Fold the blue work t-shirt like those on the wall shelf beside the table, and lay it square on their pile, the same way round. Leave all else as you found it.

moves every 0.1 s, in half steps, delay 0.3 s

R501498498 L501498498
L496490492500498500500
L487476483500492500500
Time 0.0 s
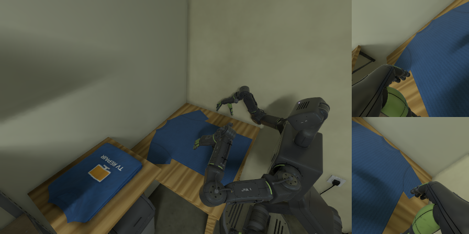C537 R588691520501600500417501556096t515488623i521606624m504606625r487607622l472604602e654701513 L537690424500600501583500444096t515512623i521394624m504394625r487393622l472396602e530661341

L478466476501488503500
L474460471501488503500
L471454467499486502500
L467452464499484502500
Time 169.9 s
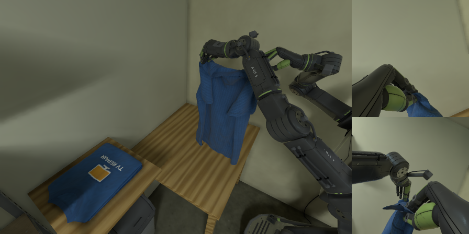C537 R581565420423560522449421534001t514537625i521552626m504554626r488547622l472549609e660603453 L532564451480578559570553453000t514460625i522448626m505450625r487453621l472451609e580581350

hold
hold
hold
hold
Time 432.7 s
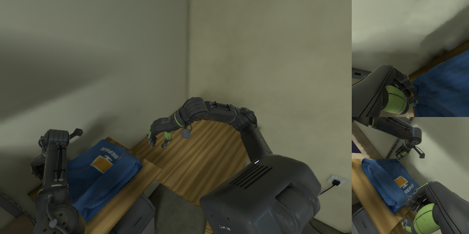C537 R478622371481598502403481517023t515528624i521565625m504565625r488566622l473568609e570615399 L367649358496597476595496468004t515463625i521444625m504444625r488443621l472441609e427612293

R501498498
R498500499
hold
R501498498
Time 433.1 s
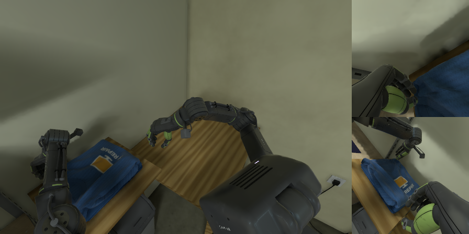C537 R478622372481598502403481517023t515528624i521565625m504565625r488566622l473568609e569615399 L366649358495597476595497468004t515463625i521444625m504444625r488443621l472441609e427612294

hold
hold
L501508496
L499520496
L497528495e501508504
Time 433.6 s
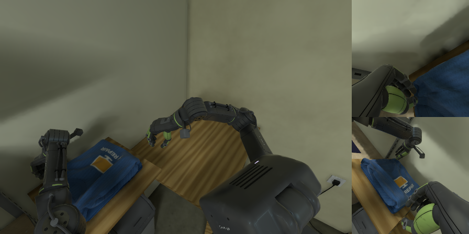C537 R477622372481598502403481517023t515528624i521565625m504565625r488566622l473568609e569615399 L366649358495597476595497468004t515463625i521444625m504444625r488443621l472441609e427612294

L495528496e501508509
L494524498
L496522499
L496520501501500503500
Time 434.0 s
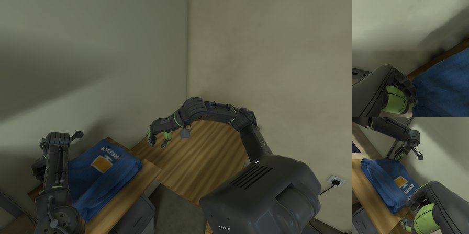C537 R477622372481598502403481517023t515528624i521565625m504565625r488566622l473568609e569615399 L366653358495597476595497468004t515463625i521444625m504444625r488443621l472441609e426613293

L493512502504500506500
L491510503504500508500
L489508503504500508500
L489504507506500508500
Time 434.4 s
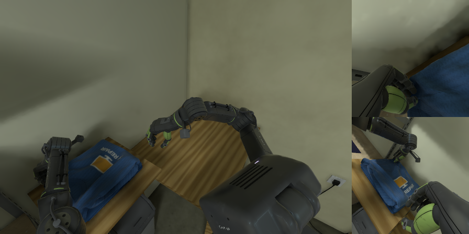C537 R477622372481598502403481517023t515528624i521565625m504565625r488566622l473568609e569615399 L364659358495597476595497468004t515463625i521444625m504444625r488443621l472441609e426616293

L487502506508500509500
L485502508509500511500
L485502508508500513500
L485502508506500513500
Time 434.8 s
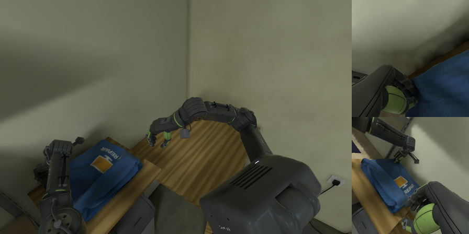C537 R477622372481598502403481517023t515528624i521565625m504565625r488566622l473568609e569615399 L361661360490597479595503468004t515463625i521444625m504444625r488443621l472441609e426618293

L487502508507500511500
L492500506506500506500
L497496501503500503500
L502488501
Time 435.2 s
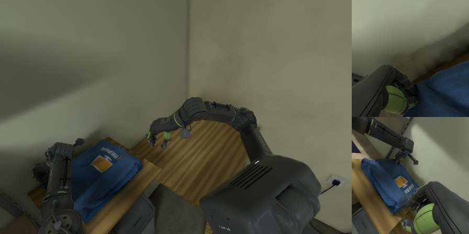C537 R477622372481598502403481517023t515528624i521565625m504565625r488566622l473568609e569615399 L357662362482597485594512468004t515463625i521444625m504444625r488443621l472441609e425619293

L504480499502502501500t500499499
L506474500
L507472498500504500500
L508470501501504498500
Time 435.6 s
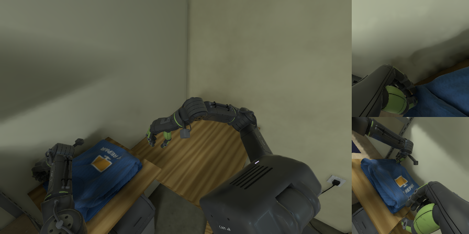C537 R477622372481598502403481517023t515528624i521565625m504565625r488566622l473568609e569615399 L355661364478597488593517469004t515463625i521444625m504444625r488443621l472441609e426620294

L507472498501504498500
L507482498
hold
hold
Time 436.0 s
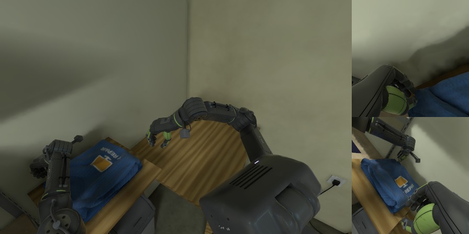C537 R477622372481598502403481517023t515528624i521565625m504565625r488566622l473568609e569615399 L356656365478597489593517466003t515462624i521444625m504444625r488443621l472441609e426617293

hold
hold
hold
L501500496
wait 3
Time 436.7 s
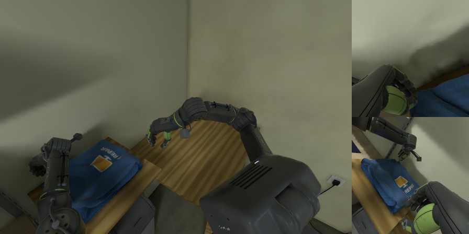C537 R477622372481598502403481517023t515528624i521565625m504565625r488566622l473568609e569615399 L356654365478597489592517465003t515462624i521444625m504444625r488443621l472441609e426616293

L510482501503502499500t500513500i500487500m500488500r500492500l500488500
L519464506503504497500t500524500i500482500m500479500r500478500l500479500
L526452511504506495500
L531448514504508493500t500513500i500487500m500487500l501488499
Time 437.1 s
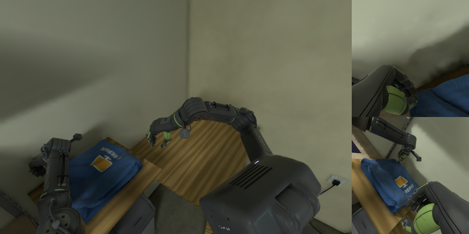C537 R477622372481598502403481517023t515528624i521565625m504565625r488566622l473568609e569615399 L356654365479597489592516465004t515462624i521444625m504443625r488443621l472441610e426616293

L540444519505510491500r500495500l501495499
L548440522507510492500l500497500
L553436524507512492500i500498500
L557434525507514490500e521464513
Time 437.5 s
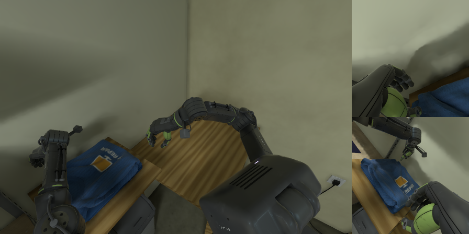C537 R477622372481598502403481517023t515528624i521565625m504565625r488566622l473568609e569615399 L362644368483598493591513461047t515485624i521424625m504422625r487422622l472420609e427612293

L565436527508514488500
L570438529508514488500
L576442531508516488500
L575446528507514490500
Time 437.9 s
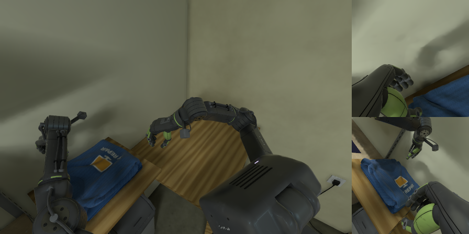C537 R477622372481598502403481517023t515528624i521565625m504565625r488566622l473568609e569615399 L373630375490599500588509453050t515486624i521421625m504421625r487421622l472418609e430605294

L570454525507514490500
L565458521507512492500
L562466510504510495500
L564472498503508499500
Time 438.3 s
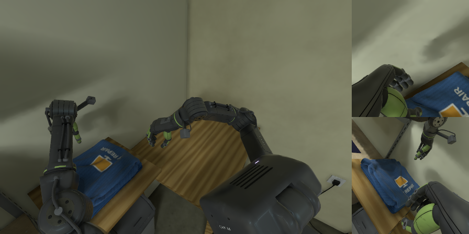C537 R477622372481598502403481517023t515528624i521565625m504565625r488566622l473568609e569615399 L389619382498600507583505444050t515486624i521421625m504421625r487421622l472418609e434599297

L563476489502508501500e489486475
L561476486502508501500
L559476481502506501500
L557476479502506501500
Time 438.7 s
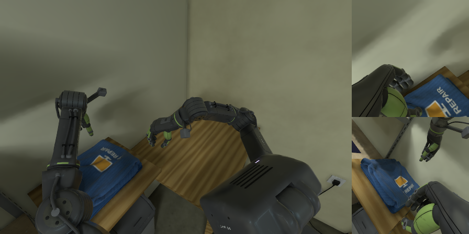C537 R477622372481598502403481517023t515528624i521565625m504565625r488566622l473568609e569615399 L403612384502600510579505438050t515486624i521421625m504421625r487421622l472418609e435596296

L555480474499506502500
L552480469497506501500
L551478466496504501500
L549480465494502500500
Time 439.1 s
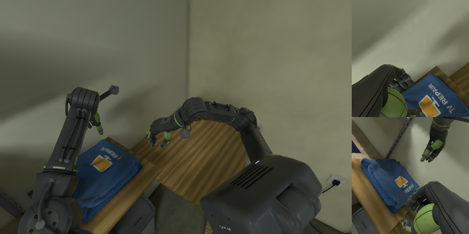C537 R477622372481598502403480517023t515528624i521565625m504565625r488566622l473568609e569615399 L416607381501599511575506435050t515486624i521421625m504421625r487421622l472418609e432593290

L550480463491500501500e509478492
L550480462489500501500e511474491
L551482460489500501500
L546484460491500501500
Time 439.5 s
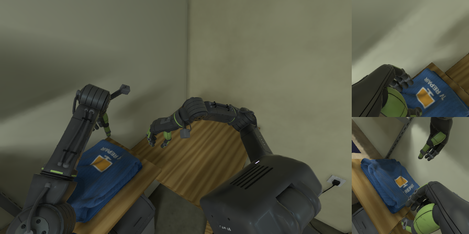C537 R477622372481598502403481517023t515528624i521565625m504565625r488566622l473568609e569615399 L427603374501600507574505433050t515486624i521421625m504421625r487421622l472418609e432590286

L529490474
L509496490498500499500
hold
hold
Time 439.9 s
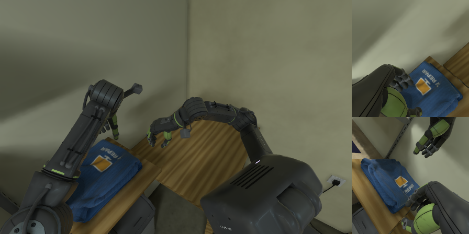C537 R477622372481598502403480517023t515528624i521565625m504565625r488566622l473568609e569615399 L437599366499600501574501433050t515486624i521421625m504421625r487421622l472418609e433586284

hold
hold
hold
hold
